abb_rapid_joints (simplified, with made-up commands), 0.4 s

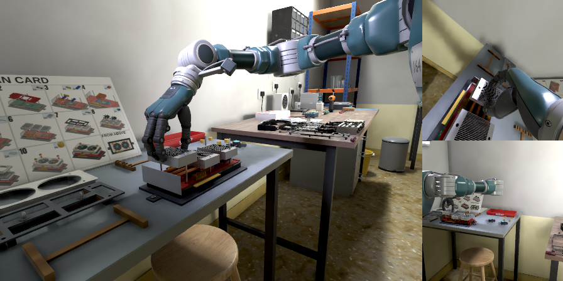R joints 83 38 -89 103 94 -52 -19, 498 27 89, 1 0 -100, 17 99 0, 51, tips 14 14 124, 24 80 125, 6 80 125, -10 43 56, -22 42 51. Torso joints 594. Base. Camera 202 399 213, 47 -86 -22, -88 -47 -3
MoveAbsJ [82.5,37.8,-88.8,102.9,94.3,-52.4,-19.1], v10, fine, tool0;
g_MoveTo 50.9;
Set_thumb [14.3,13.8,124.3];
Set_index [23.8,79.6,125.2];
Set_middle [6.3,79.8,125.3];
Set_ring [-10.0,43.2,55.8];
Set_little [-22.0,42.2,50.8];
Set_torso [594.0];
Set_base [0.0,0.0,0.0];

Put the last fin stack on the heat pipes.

MoveAbsJ [81.5,37.6,-89.2,102.5,93.4,-51.5,-19.4], v30, fine, tool0;
g_MoveTo 36.0;
Set_thumb [16.3,31.8,121.3];
Set_index [22.8,70.8,124.3];
Set_middle [6.5,69.7,123.2];
Set_ring [-10.3,42.6,56.0];
Set_little [-21.6,42.2,50.7];
